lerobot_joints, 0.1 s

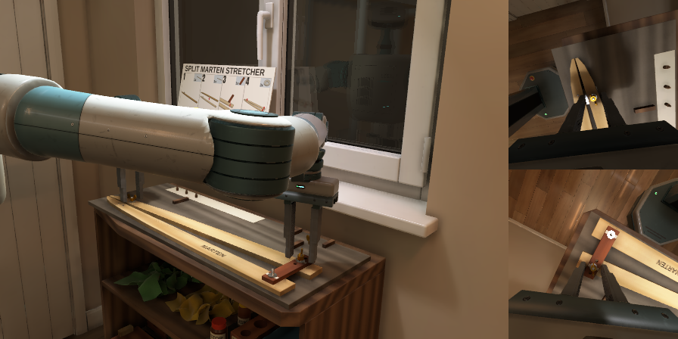R joints 80 70 -85 101 -94 86 -168, 556 -483 53, 0 0 -100, -34 94 0, 39. L joints 70 32 -74 118 -103 102 168, 512 116 44, 0 0 -100, 100 -7 0, 39. Torso joints 710. Base. Camera -118 -1000 453, 69 68 -25, 70 -71 1
{"right_j1.pos": 80.1, "right_j2.pos": 69.5, "right_j3.pos": -85.0, "right_j4.pos": 100.9, "right_j5.pos": -94.2, "right_j6.pos": 86.3, "right_j7.pos": -168.4, "right_grip.pos": 30, "left_j1.pos": 69.9, "left_j2.pos": 32.2, "left_j3.pos": -74.4, "left_j4.pos": 117.6, "left_j5.pos": -103.3, "left_j6.pos": 101.5, "left_j7.pos": 167.8, "left_grip.pos": 31, "t1.pos": 710.4, "forward.pos": 0.0, "left.pos": 0.0, "turn_left.pos": 0.0}

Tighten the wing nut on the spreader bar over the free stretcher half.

{"right_j1.pos": 80.1, "right_j2.pos": 69.4, "right_j3.pos": -85.0, "right_j4.pos": 101.2, "right_j5.pos": -94.6, "right_j6.pos": 86.3, "right_j7.pos": -167.9, "right_grip.pos": 0, "left_j1.pos": 69.9, "left_j2.pos": 32.1, "left_j3.pos": -74.4, "left_j4.pos": 117.4, "left_j5.pos": -103.2, "left_j6.pos": 101.6, "left_j7.pos": 167.7, "left_grip.pos": 0, "t1.pos": 710.4, "forward.pos": 0.1, "left.pos": -0.1, "turn_left.pos": 0.0}
